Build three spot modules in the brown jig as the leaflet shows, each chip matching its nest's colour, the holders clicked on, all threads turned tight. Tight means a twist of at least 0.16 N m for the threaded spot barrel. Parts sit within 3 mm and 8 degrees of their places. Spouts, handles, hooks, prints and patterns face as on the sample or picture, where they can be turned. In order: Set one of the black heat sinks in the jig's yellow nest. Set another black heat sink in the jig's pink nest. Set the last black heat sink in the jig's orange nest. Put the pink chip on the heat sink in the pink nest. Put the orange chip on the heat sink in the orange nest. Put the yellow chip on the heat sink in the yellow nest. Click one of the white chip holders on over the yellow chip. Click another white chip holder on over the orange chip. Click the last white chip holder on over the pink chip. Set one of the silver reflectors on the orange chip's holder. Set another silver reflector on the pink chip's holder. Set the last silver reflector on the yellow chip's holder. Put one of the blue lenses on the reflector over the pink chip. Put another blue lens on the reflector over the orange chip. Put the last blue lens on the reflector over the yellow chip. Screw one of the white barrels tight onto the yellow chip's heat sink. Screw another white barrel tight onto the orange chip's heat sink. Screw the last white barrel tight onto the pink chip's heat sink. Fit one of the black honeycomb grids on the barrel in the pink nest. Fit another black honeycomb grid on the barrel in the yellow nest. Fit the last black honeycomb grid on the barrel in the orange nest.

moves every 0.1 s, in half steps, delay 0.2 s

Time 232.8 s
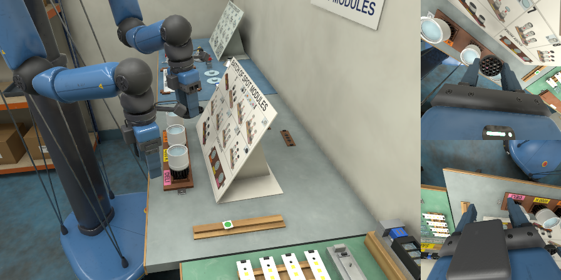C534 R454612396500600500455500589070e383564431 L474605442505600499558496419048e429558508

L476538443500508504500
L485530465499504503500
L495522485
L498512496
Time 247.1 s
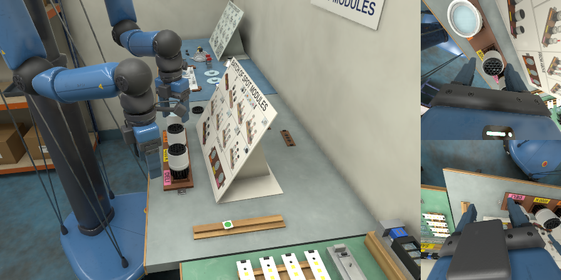C534 R454612396500600500455500589070e383564431 L465613465500600500585500447064e418564529

L517516605502504499500
L518522603502504499500
L517528601
L518534598
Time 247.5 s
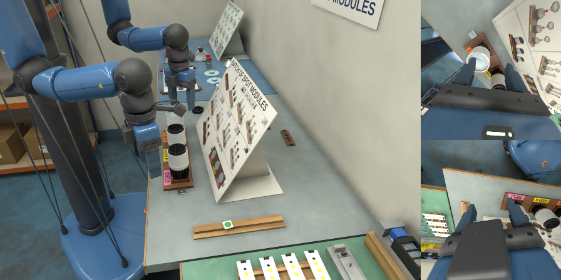C534 R454612396500600500455500589070e383564431 L468616488499600500583501444064e409565540

L518538598502498499500
L518542598501496497500
L518544598501496497500
L519548596502494499500
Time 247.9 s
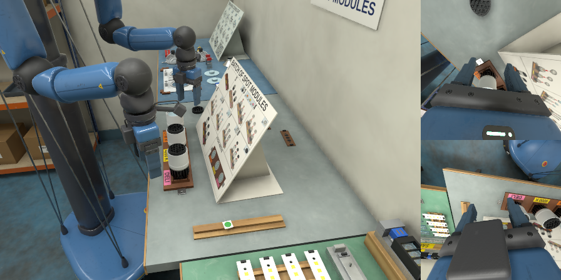C534 R454612396500600500455500589070e383564431 L472625510499600500583501445064e400564542

L516550590502494499500
L515552578501496497500
L513550561501496497500
L509540536
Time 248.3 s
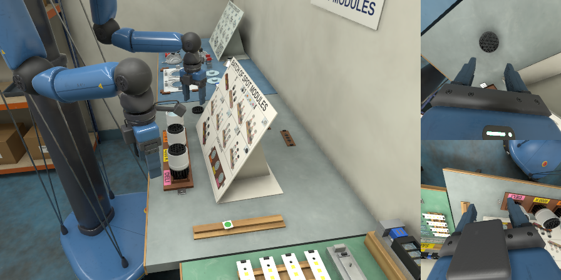C534 R454612396500600500455500589070e383564431 L476635529500600499585500448064e398563539

L503528514
L500514504
hold
hold
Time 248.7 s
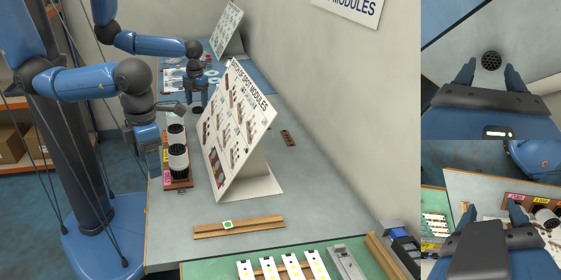C534 R454612396500600500455500589070e383564431 L477642534500600500586500449064e399564538

hold
hold
L502510499
L503520501
L503520501
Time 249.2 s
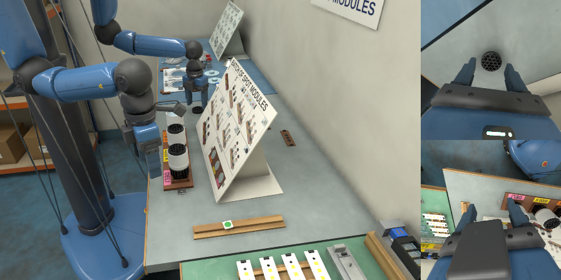C534 R454612396500600500455500589070e383564431 L477643534500600500586500449064e399564538

L502516499
L500510500
hold
hold
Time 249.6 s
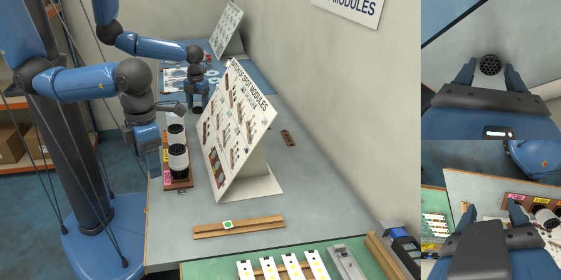C534 R454612396500600500455500589070e383564431 L477646534500600500586500449064e401564538

L500498500500500500474
hold
L500500500
hold
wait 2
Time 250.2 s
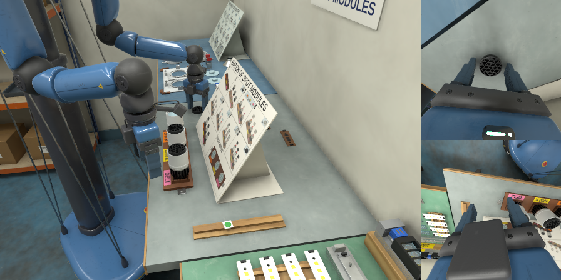C534 R454612396500600500455500589070e383564431 L477646534500600500586500449052e401564538

L500498500
L500486500
L498470496
L494446487500498500500
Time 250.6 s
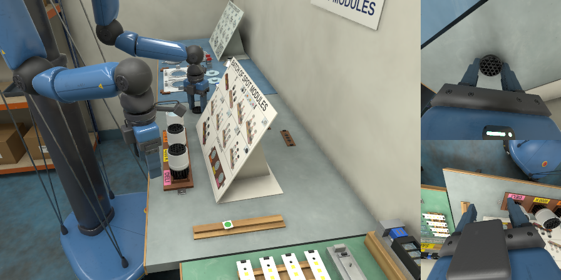C534 R454612396500600500455500589070e383564431 L477646534500600500586500449048e400564538

L490428471
L481428449501498502500
L473436429499496503500
L468444415498496501500
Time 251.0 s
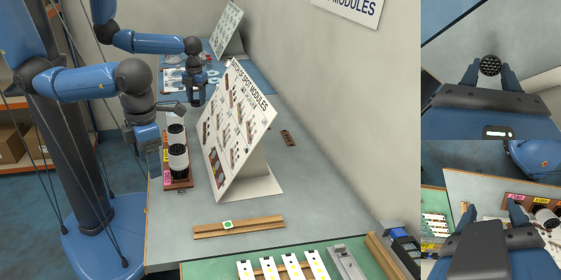C534 R454612396500600500455500589070e383564431 L476633529501600500587500450048e396563539

L468450411498496501500
L469454408498496501500
L468456406498496501500
L467462407498496501500
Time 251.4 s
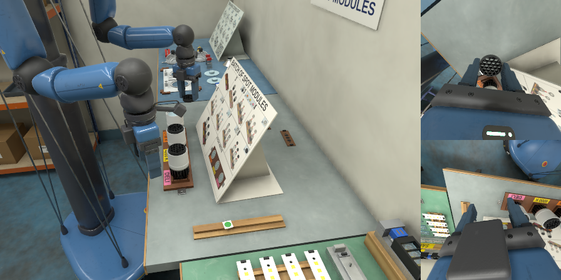C534 R454612396500600500455500589070e383564431 L469621511500600500588500453048e397563545

L468468409498496501500
L473480420
L477496437501498502500
L486512462
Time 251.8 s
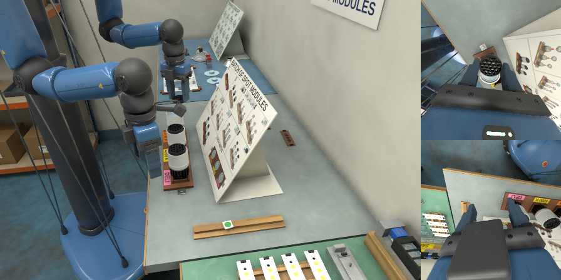C534 R454612396500600500455500589070e383564431 L462613491501600500589499455048e404564544

L495518485498498501500
L498512496
L500504500
hold
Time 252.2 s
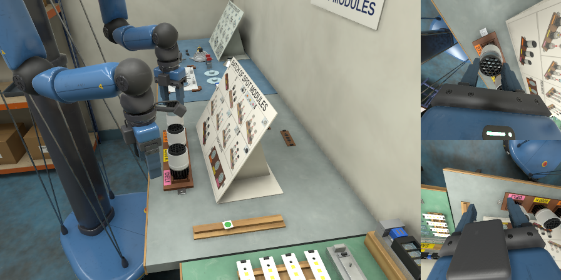C534 R454612396500600500455500589070e383564431 L460616484500600500590500456048e406564543

hold
hold
L500508500
L500516500
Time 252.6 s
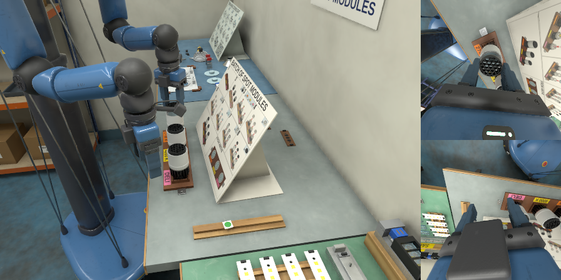C534 R454612396500600500455500589070e383564431 L460616484500600500590500456048e406564543

L498520501500502500500
L500518500
L500516500
L500516500
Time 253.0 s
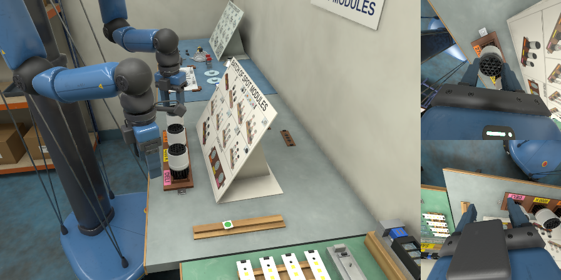C534 R454612396500600500455500589070e383564431 L459620484500600500590500455048e406564543

L500516500
L500518500
L500520500
hold
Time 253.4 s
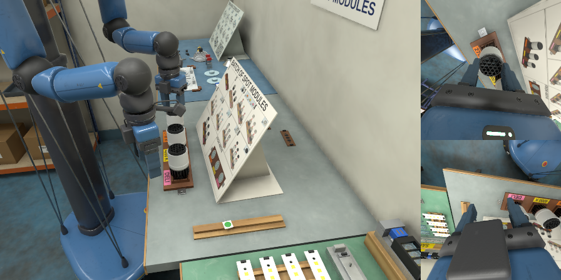C534 R454612396500600500455500589070e383564431 L459621484500600500590500455048e406564543

L501512502
L499502503
L498496501
L500490500
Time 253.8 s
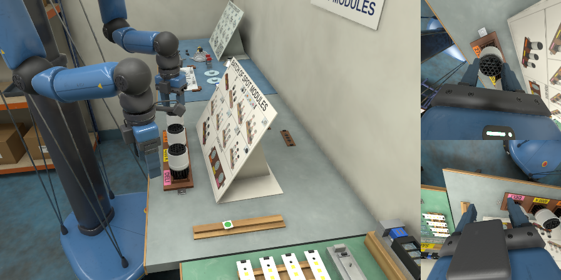C534 R454612396500600500455500589070e383564431 L459621484500600500590500455048e406564543

hold
L500492500
L498496501
hold
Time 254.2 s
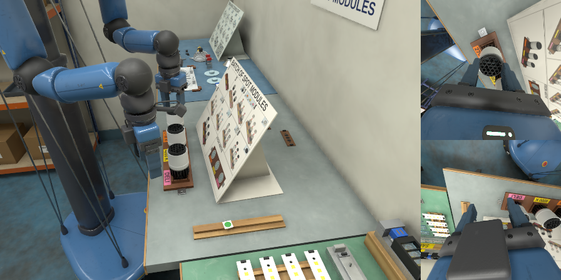C534 R454612396500600500455500589070e383564431 L460620484500600500590500455048e406564543

hold
hold
L500508500
L500516500500500500513
L500508500
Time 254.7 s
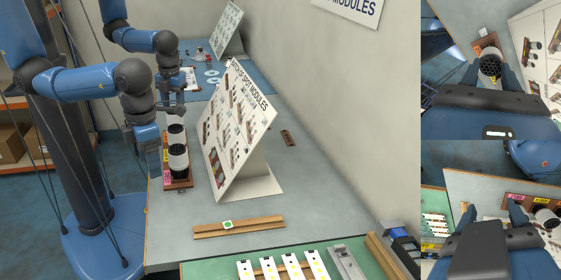C534 R454612396500600500455500589070e383564431 L459620484500600500590500455048e406564543

L499502503
hold
hold
hold
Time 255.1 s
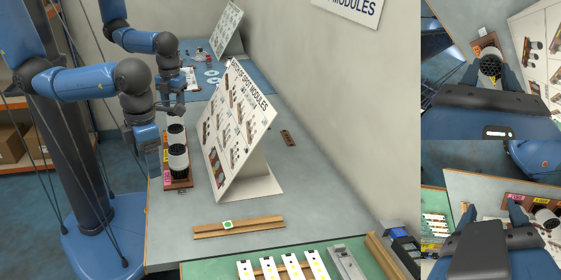C534 R454612396500600500455500589070e383564431 L459621484500600500590500455055e406564543

L500496500
L498488501
L498476501500500500533
L496458506
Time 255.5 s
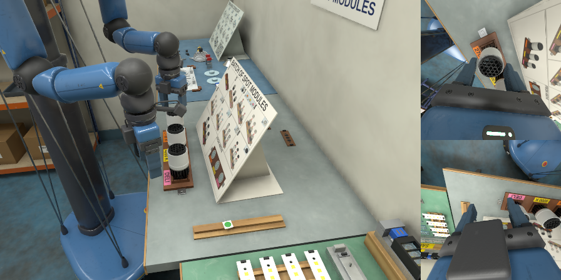C534 R454612396500600500455500589070e383564431 L460621484500600500590500455061e406564543

L494444514
L482442536
L471446557
L465456569
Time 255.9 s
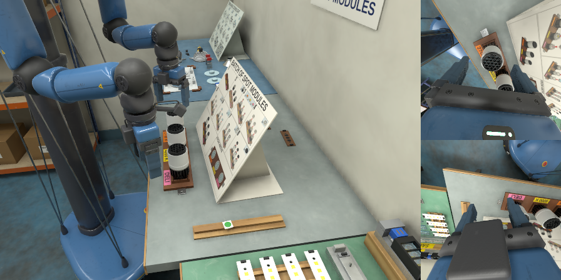C534 R454612396500600500455500589070e383564431 L458611487500600500590500455094e404564546

L464462572
L468470565
L477476552
L484484535
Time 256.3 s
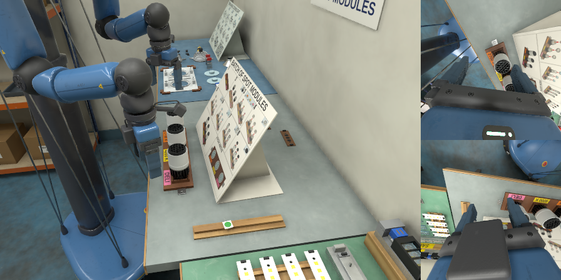C534 R454612396500600500455500589070e383564431 L451601501500600500590500455094e392561554

L489492519
L496496509
hold
L500500500
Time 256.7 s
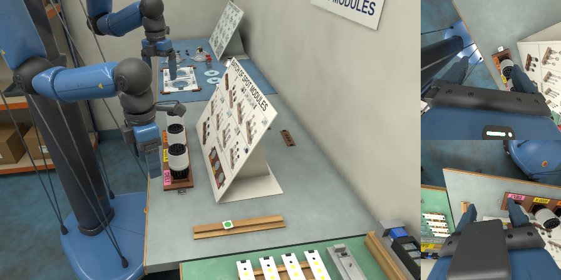C534 R454612396500600500455500589070e383564431 L448598508500600500590500455094e387559557

hold
hold
hold
hold
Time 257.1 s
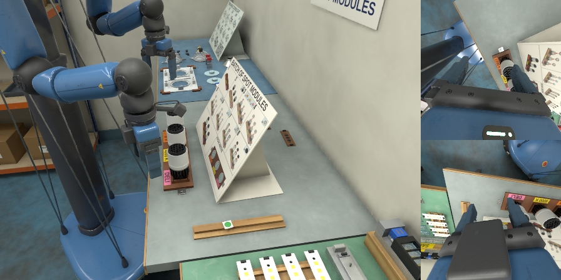C534 R454612396500600500455500589070e383564431 L448598508500600500590500455094e387559557

hold
hold
hold
hold
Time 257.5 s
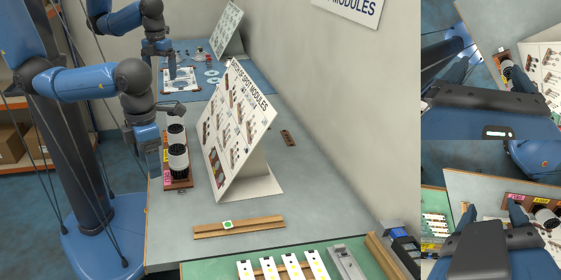C534 R454612396500600500455500589070e383564431 L448598508500600500590500455094e387559556

done
